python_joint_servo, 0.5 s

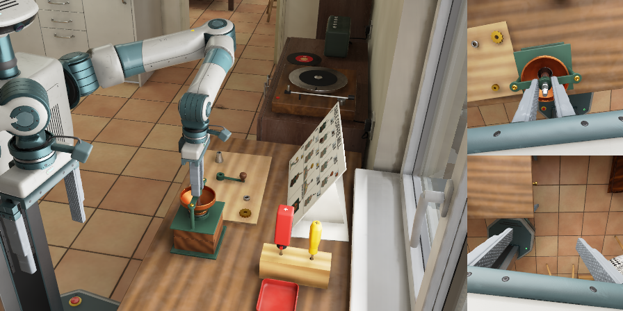R joints -16 129 35 116 -51 85 -139, 448 -358 461, 0 0 -100, 0 -100 0, 128. L joints 102 45 -107 131 -89 79 93, 459 198 196, 0 0 -100, 17 -99 0, 25. Torso joints 710. Base. Camera 987 -892 1080, -30 79 -54, 93 36 1
right.servo_j([-0.281, 2.249, 0.603, 2.021, -0.889, 1.483, -2.418])
right.gripper.move(0.128)
left.servo_j([1.778, 0.794, -1.859, 2.279, -1.551, 1.371, 1.630])
left.gripper.move(0.025)
torso.move(0.710)
base.move(0.000, 0.000, 0.000)

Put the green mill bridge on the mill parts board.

left.servo_j([1.832, 0.800, -1.819, 2.276, -1.470, 1.410, 1.612])
left.gripper.move(0.014)
